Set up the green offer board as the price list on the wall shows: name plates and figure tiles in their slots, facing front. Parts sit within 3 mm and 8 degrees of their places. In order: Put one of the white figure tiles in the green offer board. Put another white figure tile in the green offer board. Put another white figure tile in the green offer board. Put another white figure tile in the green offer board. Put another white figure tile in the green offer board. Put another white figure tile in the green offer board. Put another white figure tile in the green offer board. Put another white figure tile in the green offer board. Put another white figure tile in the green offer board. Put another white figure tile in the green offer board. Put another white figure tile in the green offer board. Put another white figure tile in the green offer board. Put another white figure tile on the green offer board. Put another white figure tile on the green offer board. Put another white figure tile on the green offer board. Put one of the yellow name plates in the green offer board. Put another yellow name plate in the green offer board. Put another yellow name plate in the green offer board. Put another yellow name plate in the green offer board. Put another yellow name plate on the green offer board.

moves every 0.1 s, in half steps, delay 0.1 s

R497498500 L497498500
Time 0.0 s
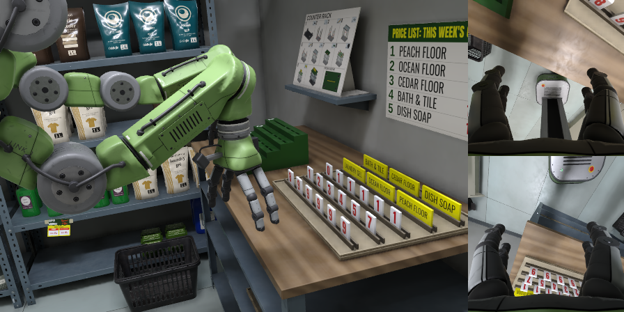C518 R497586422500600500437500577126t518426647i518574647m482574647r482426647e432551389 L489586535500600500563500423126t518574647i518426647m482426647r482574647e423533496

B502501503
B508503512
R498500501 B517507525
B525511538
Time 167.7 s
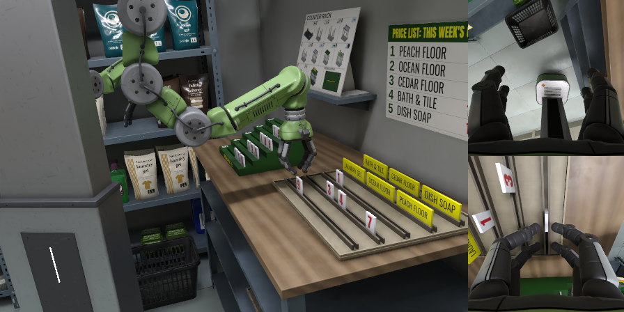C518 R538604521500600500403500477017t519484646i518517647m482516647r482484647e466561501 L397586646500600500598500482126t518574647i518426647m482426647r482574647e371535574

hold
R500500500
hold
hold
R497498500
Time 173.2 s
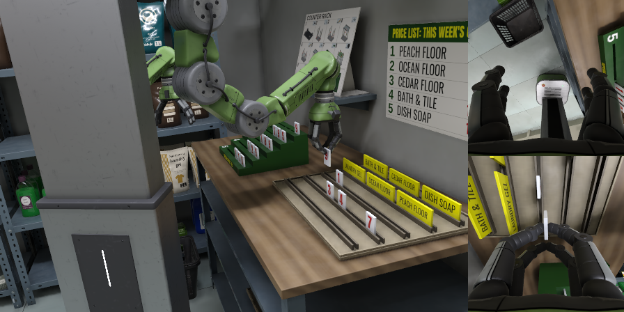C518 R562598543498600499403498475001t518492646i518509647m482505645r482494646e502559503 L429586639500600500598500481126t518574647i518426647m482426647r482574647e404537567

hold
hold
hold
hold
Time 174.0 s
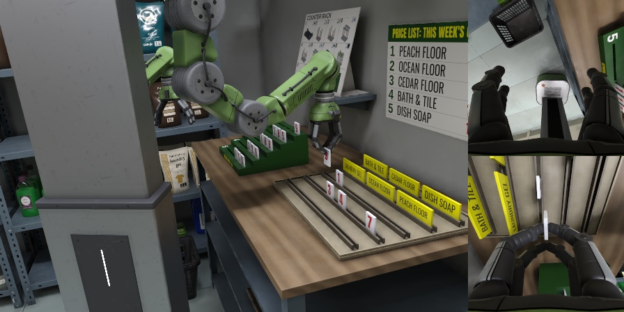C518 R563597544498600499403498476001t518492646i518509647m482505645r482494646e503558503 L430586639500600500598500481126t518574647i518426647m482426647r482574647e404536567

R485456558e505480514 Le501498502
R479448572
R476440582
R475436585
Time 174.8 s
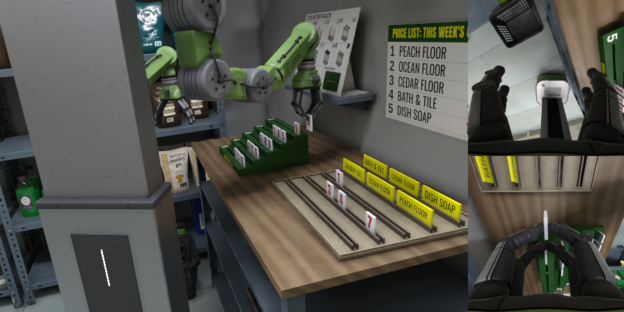C518 R554574577498600499403498475001t518492646i518509647m482505645r482494646e508537523 L431586639500600500598500481126t518574647i518426647m482426647r482574647e404536567

R473444589502500499500i499485493
R473452592i499485493
R472472594i499485493
R474494593i499485493
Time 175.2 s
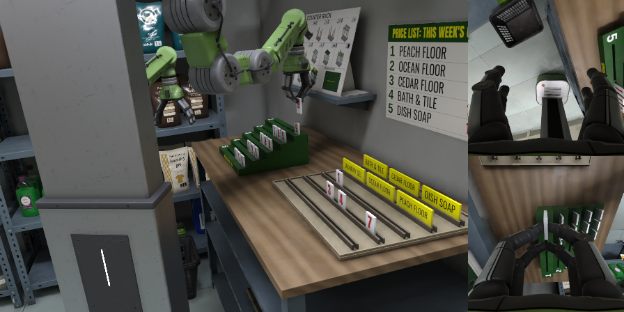C518 R549565597498600498403498476001t518492646i518509647m482505645r482494646e510528537 L431586639500600500598500481126t518574647i518426647m482426647r482574647e404537567

R479522572i499485493
R485542551i499485493
R490550527i499485493
R495544511i498485493
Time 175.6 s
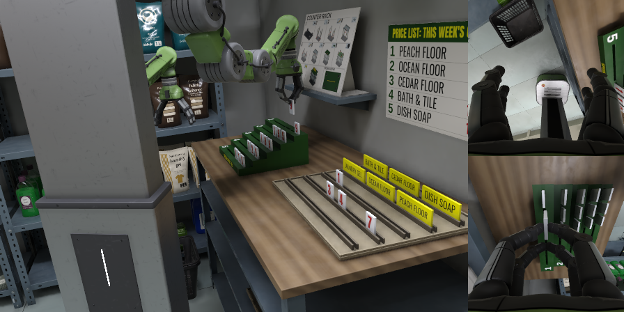C518 R546572610498600498403498475001t518492646i518509647m482505645r482494646e511531546 L431586639500600500598500481126t518574647i518426647m482426647r482574647e404537567

R496540501i498485493
R497534500i498485493
R497530500i498485493
R497522500i498485493
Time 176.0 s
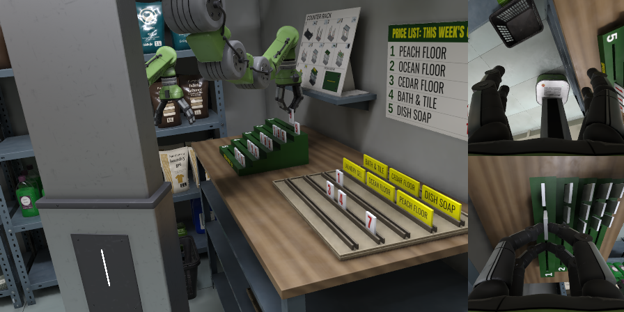C518 R545580611498600499403498475001t518492646i518509647m482505645r482494646e510535546 L431586639500600500598500481126t518574647i518426647m482426647r482574647e404537567

R496514498i498485493
Ri498485493
Ri498485493
Ri498485493
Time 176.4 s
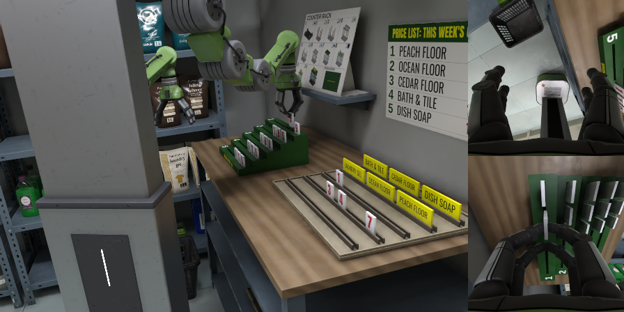C518 R545582611499600499403498475001t518492646i518509647m482505645r482494646e510536545 L431586639500600500598500481126t518574647i518426647m482426647r482574647e404537567

R498498497i498485493
Ri498485493
Ri498485493
R499502496499498498500i498485493
R499506496i498485493
R499508496i498485493
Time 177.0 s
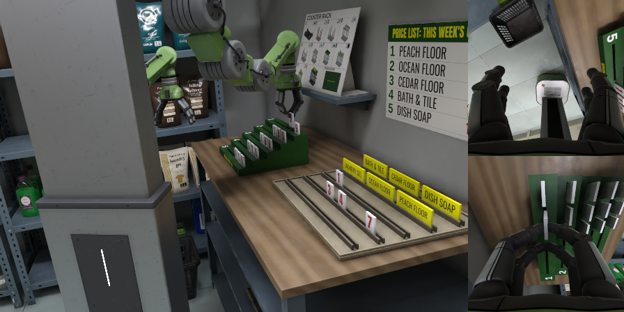C518 R545583611499600499403499475001t518492646i518509647m482505645r482494646e510537545 L431586639500600500598500481126t518574647i518426647m482426647r482574647e404537567

R500508497i498485493
R500510497i498485493
R499510496i498485493
R498508497i498485493
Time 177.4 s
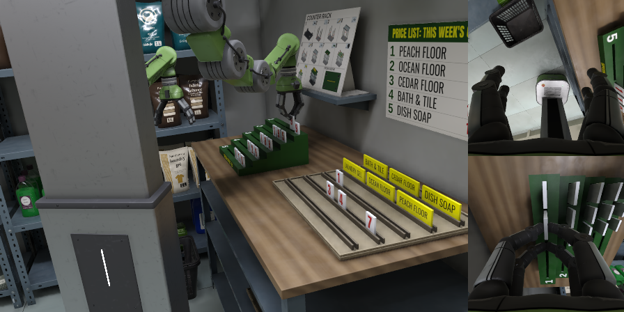C518 R546586611499600498403499475001t518492646i518509647m482505645r482494646e510538545 L431586639500600500598500481126t518574647i518426647m482426647r482574647e404537567

R496508498i498485493
R496508498i498485493
R498508497i498485493
R498508497i498485493
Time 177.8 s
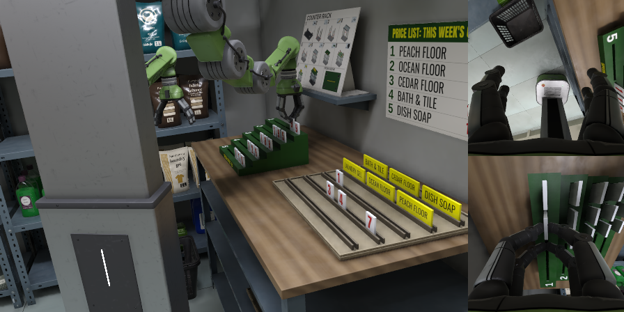C518 R546588611499600498403499475001t518492646i518509647m482505645r482494646e510538545 L431586639500600500598500481126t518574647i518426647m482426647r482574647e404537567

R498508497i498485493
R498508497i498485493
Ri498485493
Ri498485493
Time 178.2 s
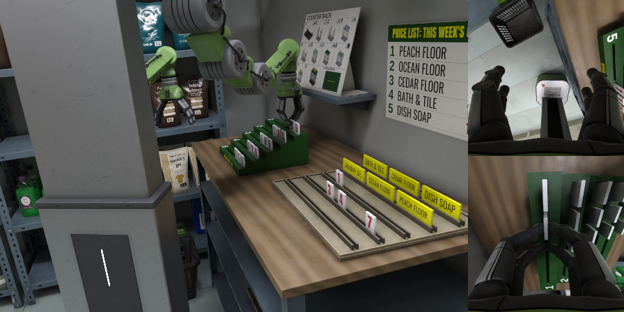C518 R546590611499600499403499475001t519492646i518509646m482505645r482494646e510539545 L431586639500600500598500481126t518574647i518426647m482426647r482574647e404537567

Ri498485493
Ri498485493
Rt500506497i499491496m500492496r500508496
R498500497t500501500i500498500m500499500r500501500
Rt500499500i500501500m500501500r500499500
R498498497t500498500i500501500m500501500r500498500
Rt500498500i500502500m500502500r500498500
R498496497t500498500i500502500m500502500r500498500
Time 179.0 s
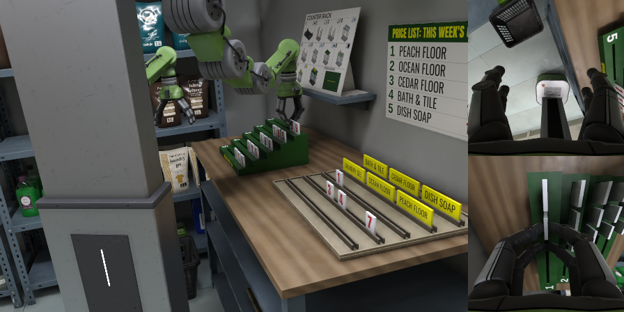C518 R546590611499600498403499475005t519489646i518511647m482507646r482492646e510539545 L431586639500600500598500481126t518574647i518426647m482426647r482574647e404537567

R498486497t500494500i500506500m500508500r500493500
R498466497t500495500m500508500
R501446487r500494501
R507436465
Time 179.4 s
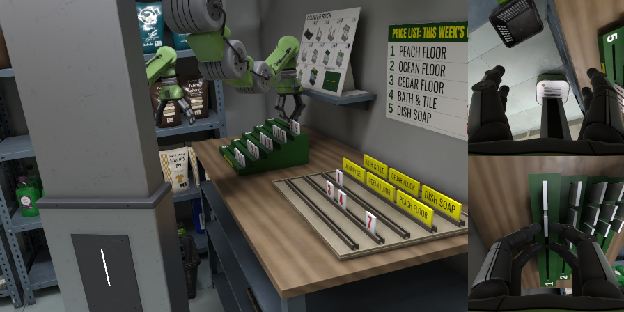C518 R546583610499600499403499475016t519484647i518516647m482514646r482486646e510537545 L431586639500600500598500481126t518574647i518426647m482426647r482574647e404537567

R514448438m500502501
R522480415499502498500r500499500
R526508400
R526526397500500500500
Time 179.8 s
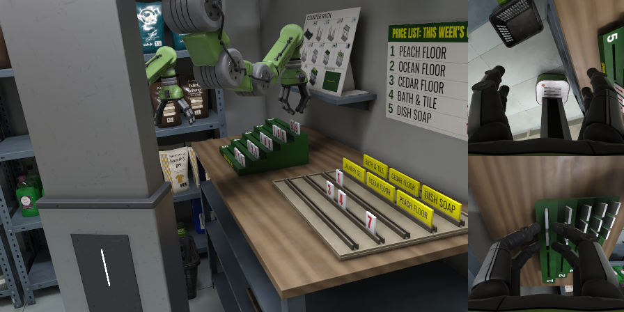C518 R551578594500600499403500476017t519484647i518517647m482517647r482484647e510541534 L431586639500600500598500481126t518574647i518426647m482426647r482574647e404537567

R526532397
R526534397
R528534398497502500500
R526534400
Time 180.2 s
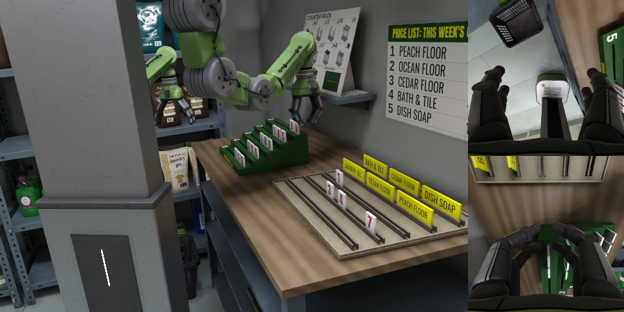C518 R557585573500600500403500476017t519484647i518517647m482517647r482484647e508549519 L431586639500600500598500481126t518574647i518426647m482426647r482574647e404536567

R526534400
R526532400
R526532400500500500500
R526532400
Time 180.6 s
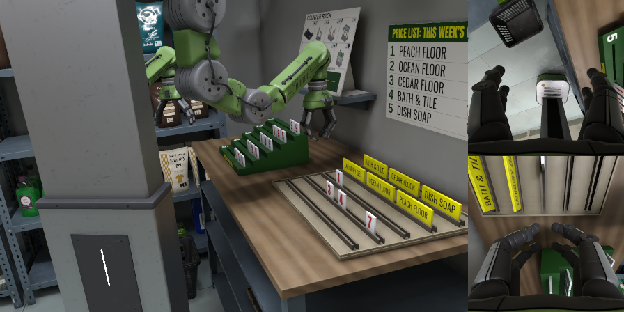C518 R563593551500600500403500476017t519484647i518517647m482517647r482484647e505554507 L431586639500600500598500481126t518574647i518426647m482426647r482574647e404536567

R525532402
R525530408499502498500
R521530423
R512532449
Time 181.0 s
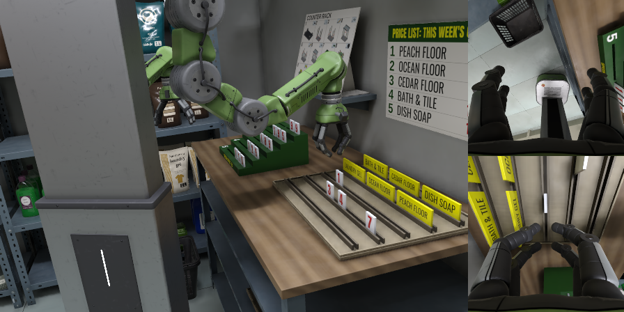C518 R569600532500600500403500477017t519484647i518517647m482517647r482484647e502558499 L431586639500600500598500481126t518574647i518426647m482426647r482574647e404536567

R504528472
R501516487
Re496468498
hold
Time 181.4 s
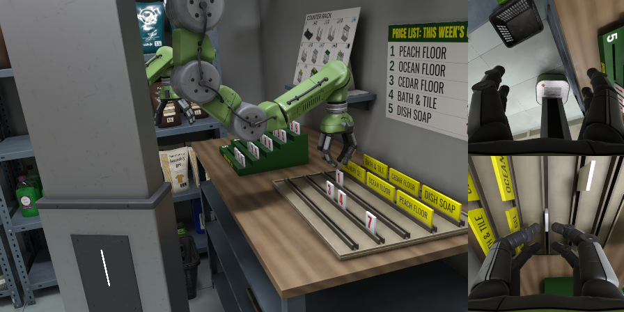C518 R570604529500600500403500477017t519484647i518517647m482517647r482484647e501560498 L431586639500600500598500481126t518574647i518426647m482426647r482574647e404536567

hold
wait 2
R497508500
R494516499
R494526499
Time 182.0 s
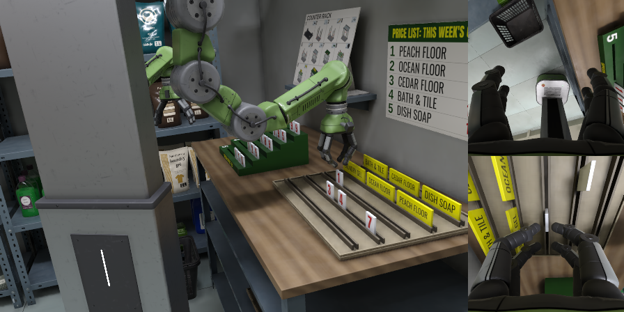C518 R570605529500600500403500477017t519484647i518517647m482517647r482484647e501561498 L431586639500600500598500481126t518574647i518426647m482426647r482574647e404536567

R496532501t500503500i500497500m500496500r500503500
R499526498t500505500i500494500m500494500r500505500
R499516498r500505500
R498508497t500505500i500494500m500494500r500505500
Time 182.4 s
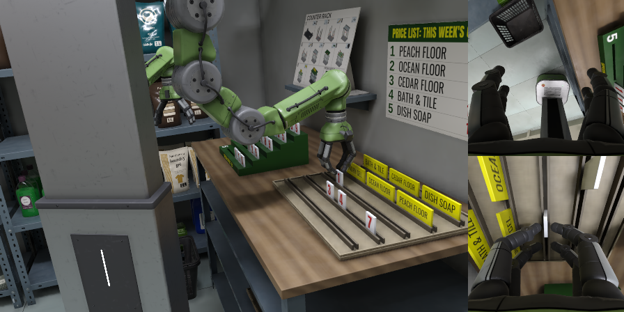C518 R570611529500600500403500477010t519487647i518513647m482513647r482487647e500562497 L431586639500600500598500481126t518574647i518426647m482426647r482574647e404536567

R496502498t500505500i500494500m500494500r500505500
Rt500505500i500494500m500494500r500505500
Rt500499500i500499500m500495500r500505500
Rt500503498i500494497m500496498r500503498
